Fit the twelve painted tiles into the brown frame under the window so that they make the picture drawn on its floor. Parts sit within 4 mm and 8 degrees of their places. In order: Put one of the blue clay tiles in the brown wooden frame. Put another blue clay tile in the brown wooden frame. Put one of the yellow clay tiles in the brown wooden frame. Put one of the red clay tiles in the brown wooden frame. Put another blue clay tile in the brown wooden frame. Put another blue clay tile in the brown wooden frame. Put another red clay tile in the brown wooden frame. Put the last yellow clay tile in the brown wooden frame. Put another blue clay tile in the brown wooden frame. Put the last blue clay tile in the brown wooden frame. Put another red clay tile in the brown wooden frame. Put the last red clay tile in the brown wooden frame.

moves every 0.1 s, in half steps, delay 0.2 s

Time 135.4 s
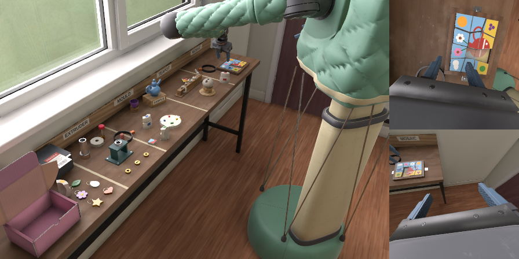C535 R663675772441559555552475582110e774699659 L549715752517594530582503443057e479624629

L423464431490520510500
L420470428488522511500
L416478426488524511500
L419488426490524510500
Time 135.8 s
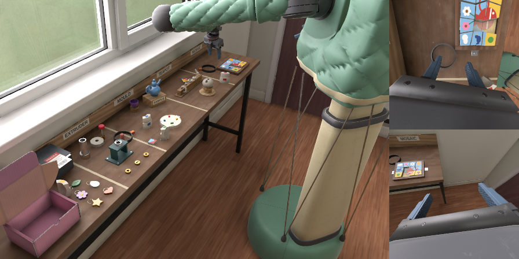C535 R663675772441559555552475582110e774699659 L532707738514597521572505431057e472614617

L419498426490522510500
L420508428490522510500e488480451
L424520429492522509500e491484454
L431532435493520508500e494492462
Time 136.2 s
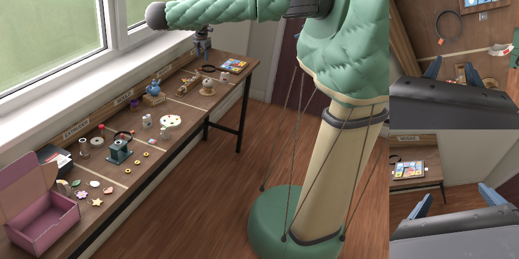C535 R663675771441559555552475582110e774699659 L514706723509599513559505419057e468608603

L437542440495516506500
L449548449496514505500
L460552457498512504500
L473550465497506500500
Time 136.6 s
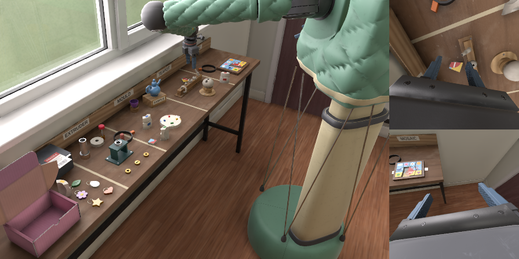C535 R663675771441559555552475582110e774699660 L501712711506600508548504413057e467607595

L486538475495502496500
L495524486496500495500
L501510494
hold
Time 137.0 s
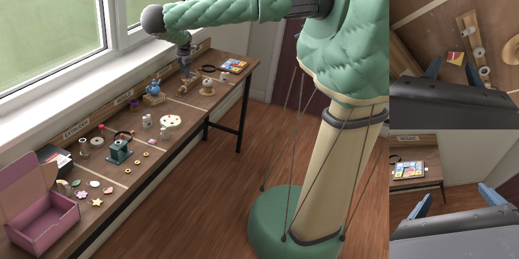C535 R663675771441559555552475582110e774699660 L494723704506600505543501410057e467609592

L503498498
hold
hold
L502508499
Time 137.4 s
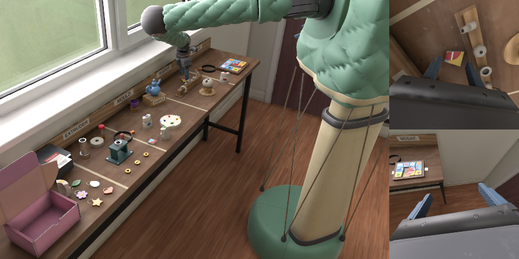C535 R663675772441559555552475582110e774699660 L494725703508600504543501410057e467610592

L503518500498498501500
L503520500
L503516500
L503508500
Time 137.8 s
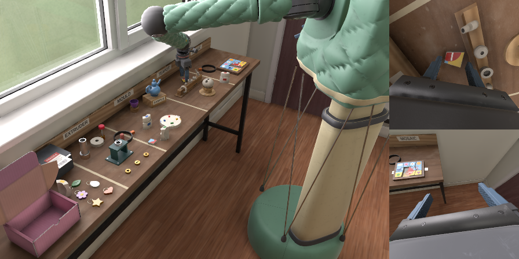C535 R663675771441559555552475582110e774699660 L494727703507600504544500410057e467611593

L503500500500500500500
hold
hold
L502498499500500500482
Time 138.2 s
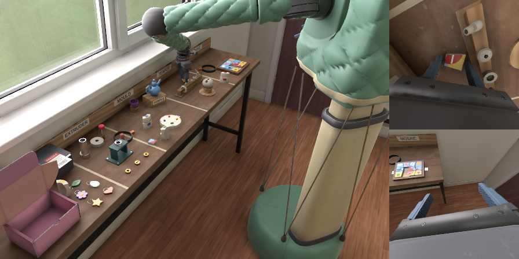C535 R663675771441559555552475582110e774699660 L494730703507600503544500410057e468612594

hold
hold
hold
hold
L502496499500500500495
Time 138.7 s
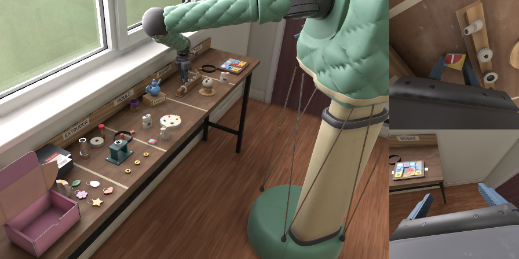C535 R663675771441559555552475582110e774699660 L494730703508600503544499410043e468612594

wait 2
L503490500
L504480499
L506460501501500502500
L511442502e495476496
L520428507502498499500
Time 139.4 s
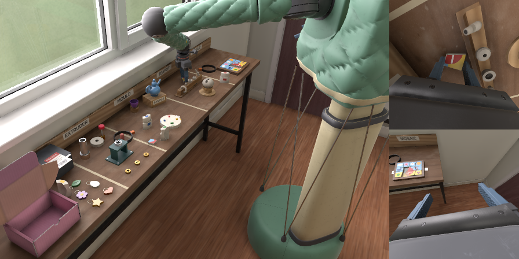C535 R663675772441559555552475582110e774699660 L494726704507600504544500410043e467611593

L530424513500494497500
L543430520499492498500
L557438529499490498500
L569452538498486497500
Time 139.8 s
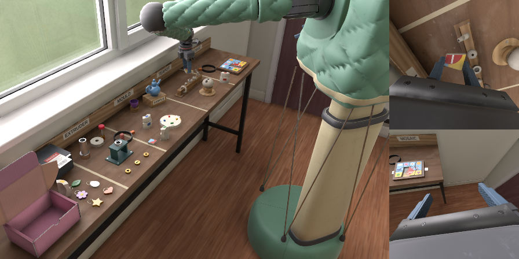C535 R663675771441559555552475582110e774699659 L500711706508600504548500412043e466606592

L579464545498482497500
L591480554499482498500e511514577
L592492556500480500500e516518584
L595502556500480500500e521526587
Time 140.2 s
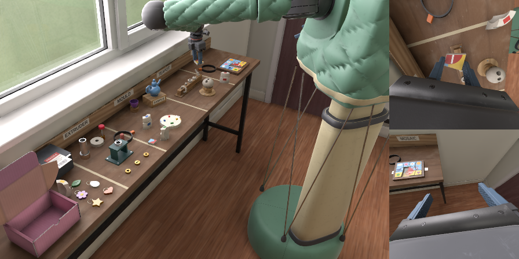C535 R663675772441559555552475582110e774699660 L516704716509600504558498418043e468607603

L597512555502480499500e526534588
L598520556502478499500e531536594
L595524556501478502500e536538593
L594528554501480502500
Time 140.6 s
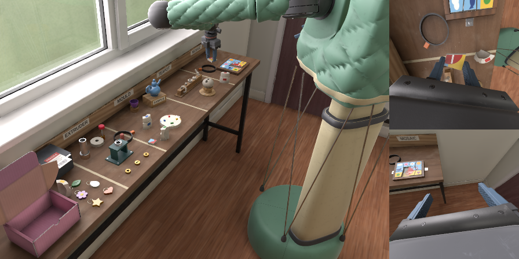C535 R663675772441559555552475582110e774699659 L537707728509599506570498428043e473613620

L595534553501482502500
L589534551501482502500
L586534548501482502500
L577530542501486502500
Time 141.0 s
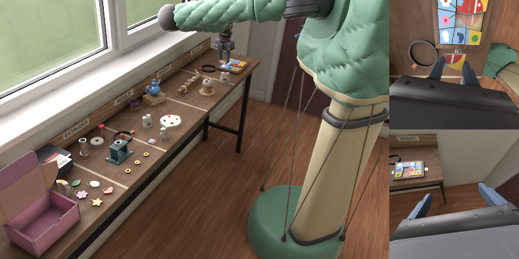C535 R663675772441559555552475582110e774699659 L556715740507600507579499439043e482622638

L568528537501488502500e547532565
L552522529501490502500e540524553
L538516521502492499500e532518539
L523508510e521514524
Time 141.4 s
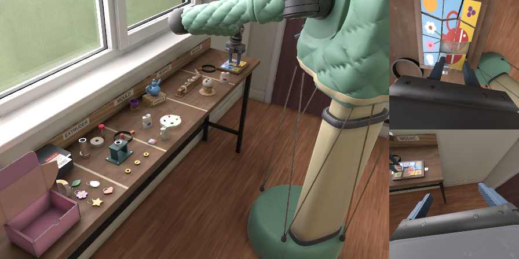C535 R663675772441559555552475582110e774699659 L569721747505600507584500446043e489628648

L508502504
L502498499500500500500
hold
L500498497
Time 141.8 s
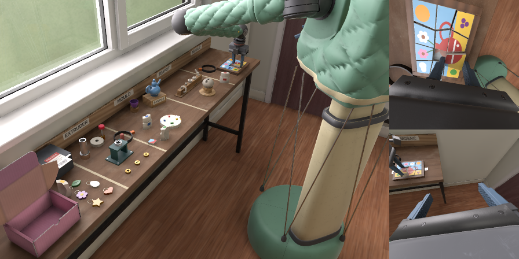C535 R663675772441559555552475582110e774699659 L574723750506600508586499448043e493630653

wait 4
L498496497
hold
hold
hold
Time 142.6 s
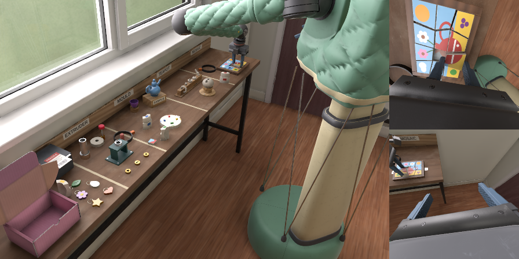C535 R663675772441559555552475582110e774699660 L573723750505600508586499448043e493630653

L500504497500500503500
L500510497
L502512499500500503500
L500512497
L500512497
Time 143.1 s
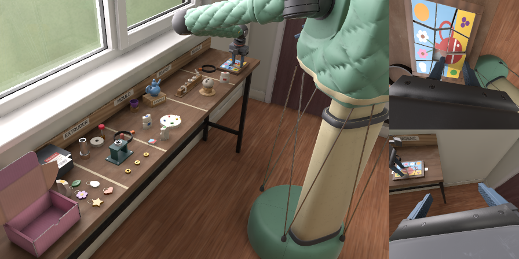C535 R663675772441559555552475582110e774699659 L573724749504600507586500448043e493630653

L499512498
L499508498
hold
hold
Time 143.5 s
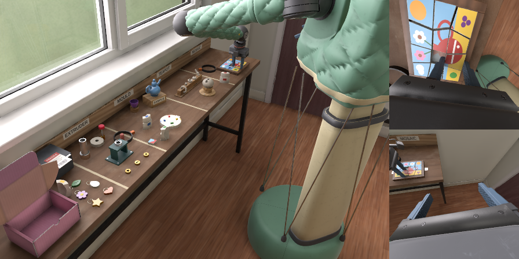C535 R663675772441559555552475582110e774699659 L574727750503600507586501449043e494632654

L500500497500500500510
L500500497500500500507
hold
hold
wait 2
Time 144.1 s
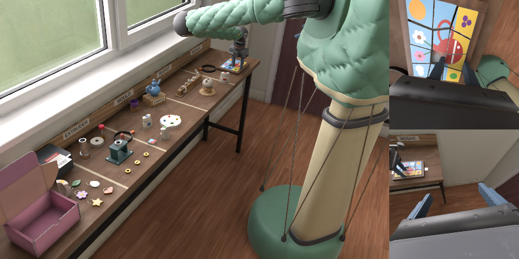C535 R663675772441559555552475582110e774699659 L574728750504600507586501449044e494632654

L500498497
L500490497
L498480494
L493472480
L484470462503500500494
